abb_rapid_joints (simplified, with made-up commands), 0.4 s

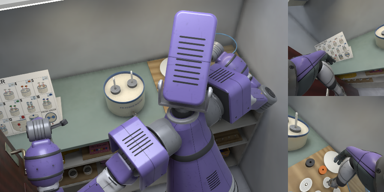R joints -1 51 27 128 47 -80 22, 379 -393 201, 2 1 -100, 99 -14 2, 56, tips 15 11 125, 24 82 126, 7 82 125, -10 40 66. L joints 21 60 24 127 63 -95 21, 392 376 312, 0 0 -100, -100 0 0, 96, tips 15 12 123, 21 -106 124, 4 -106 125, -13 -107 122. Torso joints 498. Base. Camera -337 417 1307, 51 -36 -78, -61 -80 -3
T_ROB_R: MoveAbsJ [-0.7,50.6,27.4,127.7,47.3,-79.7,21.9], v10, fine, tool0;
T_ROB_R: g_MoveTo 55.9;
T_ROB_R: Set_thumb [14.7,11.3,124.7];
T_ROB_R: Set_index [24.1,82.1,125.8];
T_ROB_R: Set_middle [6.5,82.3,125.1];
T_ROB_R: Set_ring [-10.1,40.2,65.7];
T_ROB_L: MoveAbsJ [20.8,60.2,24.5,126.7,63.2,-95.5,20.9], v10, fine, tool0;
T_ROB_L: g_MoveTo 96.0;
T_ROB_L: Set_thumb [15.0,12.0,123.1];
T_ROB_L: Set_index [21.1,-105.6,124.2];
T_ROB_L: Set_middle [4.0,-106.2,125.3];
T_ROB_L: Set_ring [-12.6,-106.9,121.5];
Set_torso [497.6];
Set_base [0.0,0.0,0.0];

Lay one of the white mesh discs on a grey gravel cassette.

T_ROB_R: MoveAbsJ [-10.7,44.3,42.1,117.0,47.6,-73.5,11.8], v300, fine, tool0;
T_ROB_R: g_MoveTo 55.8;
T_ROB_R: Set_thumb [14.7,11.4,124.7];
T_ROB_R: Set_index [24.1,82.3,125.8];
T_ROB_R: Set_ring [-10.1,40.9,65.1];
T_ROB_L: MoveAbsJ [21.0,60.3,24.3,126.8,63.2,-95.5,21.0], v10, fine, tool0;
